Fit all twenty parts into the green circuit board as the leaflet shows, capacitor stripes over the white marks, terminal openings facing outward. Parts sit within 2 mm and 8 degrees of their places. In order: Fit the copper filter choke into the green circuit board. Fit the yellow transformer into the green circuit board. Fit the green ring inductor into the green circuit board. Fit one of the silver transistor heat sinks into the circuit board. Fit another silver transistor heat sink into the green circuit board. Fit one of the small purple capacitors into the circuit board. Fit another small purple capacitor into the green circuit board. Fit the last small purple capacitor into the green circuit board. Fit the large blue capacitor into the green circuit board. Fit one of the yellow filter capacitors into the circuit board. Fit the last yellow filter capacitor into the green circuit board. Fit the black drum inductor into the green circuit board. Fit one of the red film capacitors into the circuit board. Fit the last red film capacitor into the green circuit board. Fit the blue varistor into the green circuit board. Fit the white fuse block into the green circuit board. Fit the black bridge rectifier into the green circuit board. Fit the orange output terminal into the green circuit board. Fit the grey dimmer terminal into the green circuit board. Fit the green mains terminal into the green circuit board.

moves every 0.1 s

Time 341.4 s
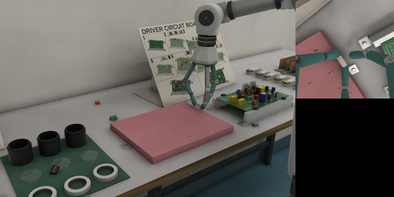C522 R544605495495600496590503457025t500480699i514508699m483511699e628507470

R502499500489500518500
R502500500491500514500
R501499499494500509500
R501498499497500505500
R503492501
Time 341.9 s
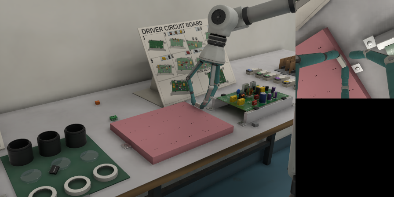C522 R544605494479597485589513456025t500480699i514508699m483511699e635507466

R506485502
R507480503501497500500
R507481503503493500500
R512485506507482500500
R518490508510471500500
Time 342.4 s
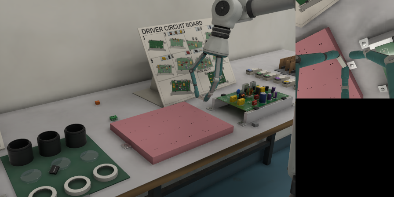C522 R548598497480597487594515469025t500480699i514508699m483511699e638506464

R524492511513460499500
R528493513515453498500
R529493514515449497500
R529493513514448496500
R529493512513447495500e512506491
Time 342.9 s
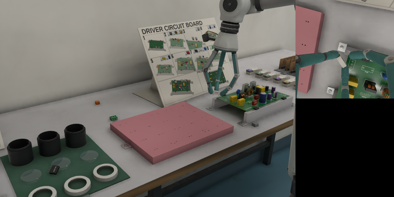C522 R560596504489599497591512541025t500480699i514508699m483511699e642505460

R529494511512448494500e512507490
R527494510511451493500e510505491
R524496507509457493500e509500492
R516501505506469495500e506501495
R510506502503481496500e502500498
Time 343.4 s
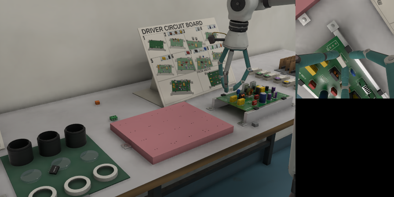C522 R571595508496600506549497587025t500480699i514508699m483511699e647507456

R505506501502491498500
R503503500501496499500
hold
hold
hold
R500502499500500502500t500504499i498499499m503495499
